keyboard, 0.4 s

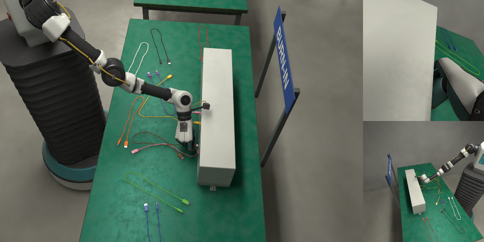R 92 1312 784, 30 95 -11, -20 -5 -98, 0, tips 17 37 105, 18 59 107, 6 45 62, -10 43 55, -22 42 51. Base. Camera 1344, 3 82 57, 100 -3 0

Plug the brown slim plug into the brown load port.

> a3 r1 q2 l1
